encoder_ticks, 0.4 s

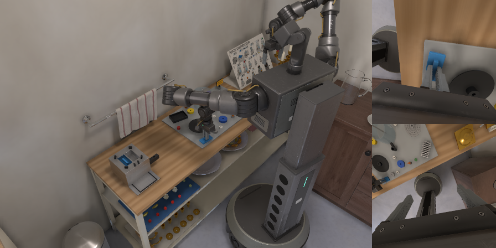R joints 149 28 -122 133 -55 38 -168, 372 -200 1177, 0 0 -100, 0 -100 0, 110. L joints 81 35 -120 117 -61 -22 85, 386 251 781, 0 0 -100, 99 12 0, 10. Torso joints 760. Base. Camera -732 1023 2094, 65 -37 -66, -52 -85 -4
3747,2371,663,3558,1423,2476,132,110,2968,2452,681,3383,1356,1797,3014,10,760,0,0,2048

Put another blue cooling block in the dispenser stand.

3748,2371,664,3559,1423,2476,133,110,2993,2465,687,3411,1337,1810,3042,7,760,0,0,2048
